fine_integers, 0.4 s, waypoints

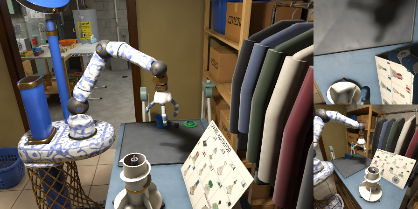R 521 -148 253, 10 4 -99, 80 -60 6, 126, tips 0 -112 126, 44 25 146, -45 26 147. Base. Camera 457 -1264 803, 2 92 -39, 100 -4 -4
52110,-14763,25256,27933,14045,1641,12646,0,-11156,12600,4393,2537,14650,-4457,2562,14651,0,0,0

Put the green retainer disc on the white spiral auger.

57924,-2429,18521,23539,20384,1790,12581,0,-11198,12643,4393,2559,14649,-4422,2550,14650,-8,-5,0
